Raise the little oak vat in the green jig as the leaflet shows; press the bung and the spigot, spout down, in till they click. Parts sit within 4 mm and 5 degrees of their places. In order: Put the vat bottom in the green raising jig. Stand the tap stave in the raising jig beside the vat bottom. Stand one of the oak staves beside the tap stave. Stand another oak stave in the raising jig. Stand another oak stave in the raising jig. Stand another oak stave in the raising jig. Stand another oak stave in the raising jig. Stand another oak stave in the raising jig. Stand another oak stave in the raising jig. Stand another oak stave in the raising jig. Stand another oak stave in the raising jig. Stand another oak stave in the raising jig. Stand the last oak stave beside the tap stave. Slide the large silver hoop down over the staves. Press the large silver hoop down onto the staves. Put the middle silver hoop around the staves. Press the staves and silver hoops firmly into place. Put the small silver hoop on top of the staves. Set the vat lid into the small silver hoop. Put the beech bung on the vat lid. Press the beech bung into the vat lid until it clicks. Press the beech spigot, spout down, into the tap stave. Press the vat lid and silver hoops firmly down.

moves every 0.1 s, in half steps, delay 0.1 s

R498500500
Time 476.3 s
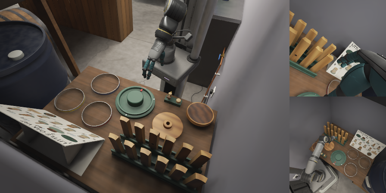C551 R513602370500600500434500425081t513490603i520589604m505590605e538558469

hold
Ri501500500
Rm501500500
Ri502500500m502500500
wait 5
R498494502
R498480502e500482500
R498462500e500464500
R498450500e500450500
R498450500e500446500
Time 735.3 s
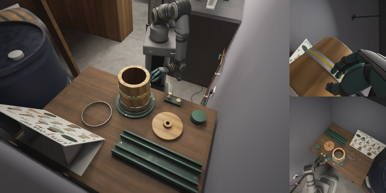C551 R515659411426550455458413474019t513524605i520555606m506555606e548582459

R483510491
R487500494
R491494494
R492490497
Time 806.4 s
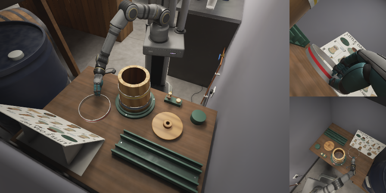C551 R438671395494580441493440420001t512534603i520547604m505547605e482591476

R496448499496496499500
R494410501496494499500
R493380503494492499500
R493362503494490499500
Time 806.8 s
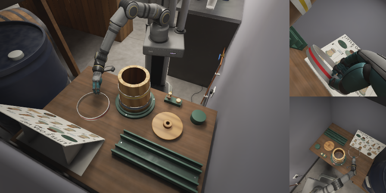C551 R438662395496579439494439421001t512533603i520547604m505547605e484585478

R494354501494490499500
R492350501494490499500
R492350501494490499500
R503358507494488499500
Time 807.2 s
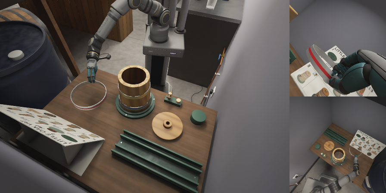C551 R437641395499578437498437422001t512533603i520547604m505547605e488576482

R522372514494486499500
R545404523496486499500
R566442533496486499500
R581480539498486500500
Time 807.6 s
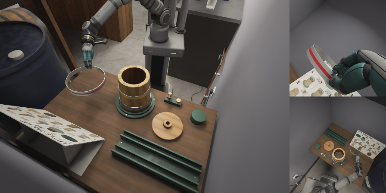C551 R440619397504576435503435424001t512534603i520547604m505547605e493567486

R587502540498486500500
R589514540500488500500
R589520540500488500500
R591522541500488500500
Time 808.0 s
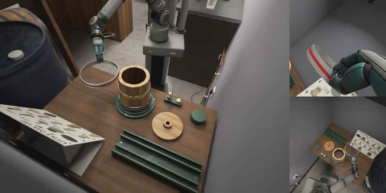C551 R453617404508575435508434425001t512534603i520547604m505547605e500560491

R591522541500488500500
R591522539500488500500
R591522539500488500500
R589520539500488498500
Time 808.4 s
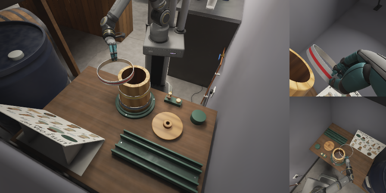C551 R468621411512576436513435426001t512534603i520547604m505547605e507555496

R583518538500488498500
R566516531
R540510518500494500500
hold
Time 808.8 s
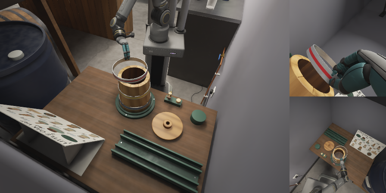C551 R482624417516576437517435426001t512534603i520547604m505547605e513552499

hold
hold
R501500496506498501500
R502498490512500504500
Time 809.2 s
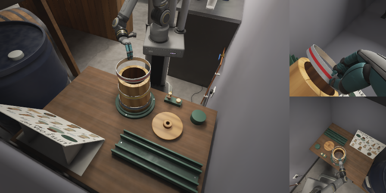C551 R485625418517576437519435426001t512534603i520547604m505547605e513552500

R504498488517500505500
R504498488519500507500
R504502490517500507500
R501506492514500504500t501515494
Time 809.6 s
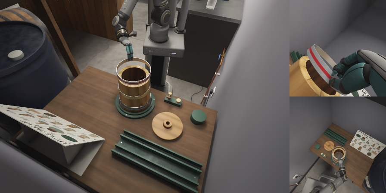C551 R485625417515581444520442421001t512534603i520547604m505547605e515551501

R501512496
R500518498
R500518502498500500500
R497518504
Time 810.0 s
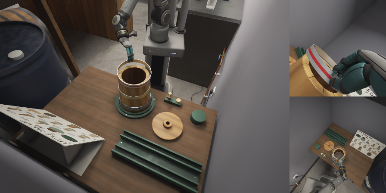C551 R485627416513585449521447418001t512534603i520547604m505547605e516551500

R497516506494500499500
R497516506494500499500
R497516506492500499500
R499516504
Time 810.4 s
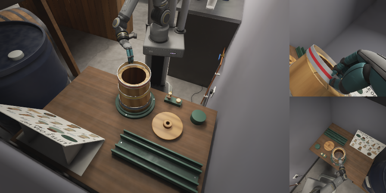C551 R485630417514584447521445419001t512534603i520547604m505547605e514552499

R499516504494500497500
R500516502494500499500t501512496i499494498m500493497
Rt500504499i500498499m500498499
Rt500499500i500501500m500501500
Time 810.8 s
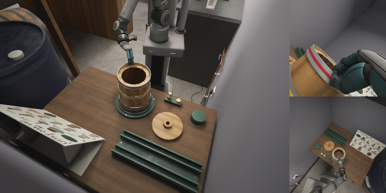C551 R485633417514582444521442421002t512533603i520547604m505547605e511553497

Rt500499500i500501500
Rt500498500i500501500m500501500
Rt500498500i500502500m500502500
Rt500496499i500503499m500504499
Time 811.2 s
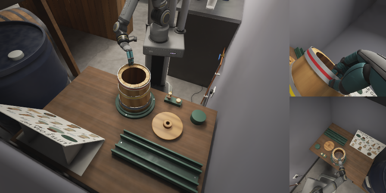C551 R485633417514581443521442422006t512531604i520550605m505549605e511553497

Ri500503500
R498500500t501496500i500502500m500503500
Rt501497501
Rt501497501i500501500
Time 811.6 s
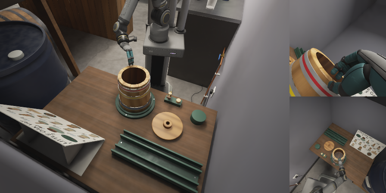C551 R485633417514581443521442422016t512525604i520553605m505554605e511553497

Ri500501501m501501500
Ri500501501
hold
Rt500499501
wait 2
R500470498
R500442490498504500500t500498500i500502500m500502501
R497420457492520499500t500492500i500508500m500508501
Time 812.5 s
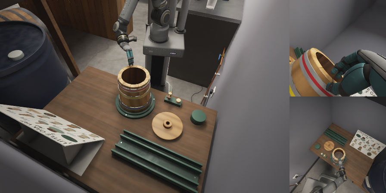C551 R485632417514581443521442422018t512524605i520554606m506554605e511553498

R495420420486538500500t500487500i500513500m500513500
R500440387480554499500t500483500i500517500m500517500
R510464372476564498500t500484500i500516500m500515500
R538488374480564499500m500510500
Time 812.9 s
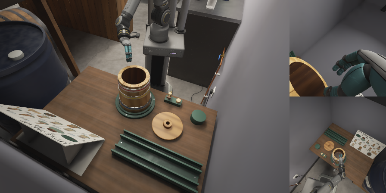C551 R484620407504577436508436423042t512513605i520566606m506567606e518551500

R571504384490558498500
R603514399498552498500
R629520413505546497500
R642532421509542497500
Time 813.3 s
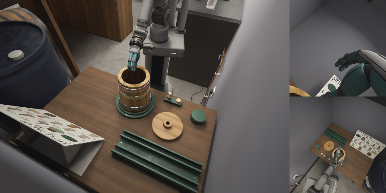C551 R495618384480571432480430432063t512502605i520577606m506576606e523553491

R645548426511542498500e542540412
R631574428526534492500
R613604429548518481500
R591626427563502472500
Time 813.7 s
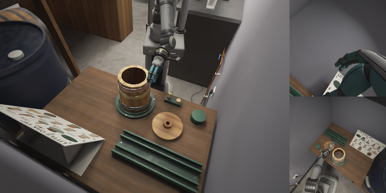C551 R515624373469575441465434434063t512502605i520577606m506576606e528557480

R574638429566492464500
R562644429567490462500
R555644432565490464500
R544636442554490468500
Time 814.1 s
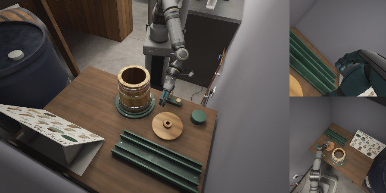C551 R529647362484595474455469416063t512502605i520577606m506576606e529571464

R526622462538492476500
R511604480523496485500
R501586492
R500564498
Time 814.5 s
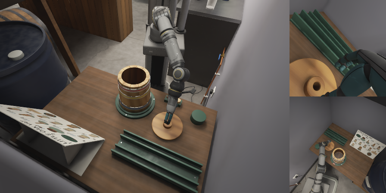C551 R535668355499600499457499410063t512502605i520577606m506576606e526594452

R498538500
hold
R498504502
hold
